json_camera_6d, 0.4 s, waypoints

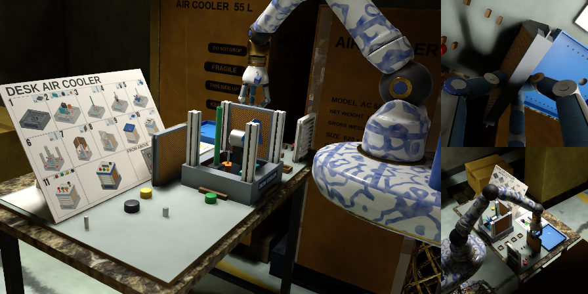R 109 -127 1331, -6 95 31, -85 -22 47, 10, tips 0 -19 146, 9 7 142, -4 7 144. Base. Camera 437, 6 -95 -32
{"arm": {"position": [0.109, -0.127, 1.331], "rotation": [-0.515, 0.239, -0.823, -0.855, -0.215, 0.472], "gripper": 0.010, "thumb": [0.000, -0.019, 0.146], "index": [0.009, 0.007, 0.142], "middle": [-0.004, 0.007, 0.144]}, "base": [0.000, 0.000, 0.000]}

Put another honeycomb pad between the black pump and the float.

{"arm": {"position": [0.112, -0.167, 1.316], "rotation": [-0.515, 0.239, -0.823, -0.855, -0.216, 0.472], "gripper": 0.000, "thumb": [0.000, -0.005, 0.139], "index": [0.002, 0.001, 0.138], "middle": [0.008, -0.006, 0.135]}, "base": [0.000, 0.000, 0.000]}
